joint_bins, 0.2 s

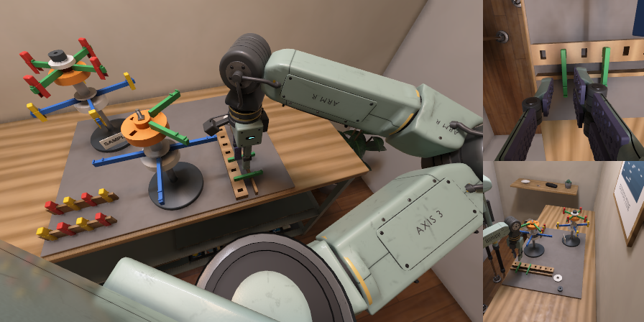R joints 48 101 -68 134 -67 98 -33, 518 117 130, 0 0 -100, 84 54 0, 24. Torso joints 596. Base. Camera 225 24 537, 56 19 -81, 33 -95 0

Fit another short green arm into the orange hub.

131 121 117 134 115 124 121 51 128 128 128 128
